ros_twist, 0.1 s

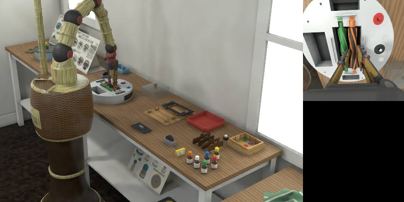R 499 234 93, 1 0 -100, 100 6 1, 27. Base. Camera -974 -2539 1400, 50 76 -42, 84 -55 0

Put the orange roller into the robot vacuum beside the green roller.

twist: {linear: {x: -0.002, y: 0.003, z: -0.001}, angular: {x: -0.02, y: 0.01, z: 0.00}}
gripper: {position: 0.037}
cmd_vel: {linear: {x: 0.000, y: 0.000}, angular: {z: 0.00}}
